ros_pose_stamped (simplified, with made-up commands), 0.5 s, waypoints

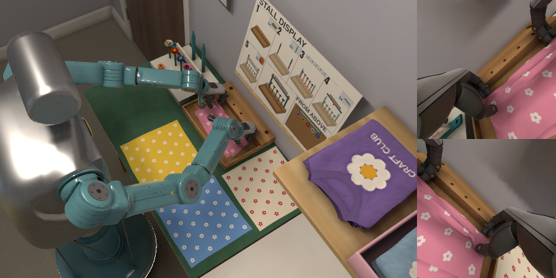R 652 -97 37, 0 0 -100, 100 1 0, 27, tips 15 26 124, 21 68 126, 4 68 125. L 649 100 38, 0 0 -100, -100 -1 0, 28, tips 15 -26 124, 21 -68 126, 3 -70 124. Base. Camera 101 -702 1399, 28 43 -86, 85 -52 2
right_pose: {position: {x: 0.6515, y: -0.0967, z: 0.0366}, orientation: {x: -0.703, y: -0.711, z: -0.001, w: 0.000}}
right_gripper: {position: 0.0271}
right_thumb: {thumb_x: 0.0152, thumb_y: 0.0259, thumb_z: 0.1244}
right_index: {index_x: 0.0208, index_y: 0.0676, index_z: 0.1257}
right_middle: {middle_x: 0.0045, middle_y: 0.0684, middle_z: 0.1246}
left_pose: {position: {x: 0.6490, y: 0.1000, z: 0.0377}, orientation: {x: 0.710, y: -0.705, z: 0.000, w: 0.002}}
left_gripper: {position: 0.0275}
left_thumb: {thumb_x: 0.0152, thumb_y: -0.0262, thumb_z: 0.1242}
left_index: {index_x: 0.0210, index_y: -0.0678, index_z: 0.1256}
left_middle: {middle_x: 0.0034, middle_y: -0.0696, middle_z: 0.1243}
base: {forward: 0.0000, left: 0.0000, turn_left: 0.000}

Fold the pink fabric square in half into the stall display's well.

right_pose: {position: {x: 0.6532, y: -0.0964, z: 0.0405}, orientation: {x: -0.702, y: -0.712, z: -0.001, w: 0.001}}
right_gripper: {position: 0.0296}
right_thumb: {thumb_x: 0.0150, thumb_y: 0.0256, thumb_z: 0.1247}
right_index: {index_x: 0.0207, index_y: 0.0684, index_z: 0.1256}
right_middle: {middle_x: 0.0039, middle_y: 0.0740, middle_z: 0.1265}
left_pose: {position: {x: 0.6508, y: 0.0997, z: 0.0406}, orientation: {x: 0.709, y: -0.705, z: 0.000, w: 0.003}}
left_gripper: {position: 0.0281}
left_thumb: {thumb_x: 0.0151, thumb_y: -0.0264, thumb_z: 0.1242}
left_index: {index_x: 0.0211, index_y: -0.0677, index_z: 0.1256}
left_middle: {middle_x: 0.0036, middle_y: -0.0723, middle_z: 0.1267}
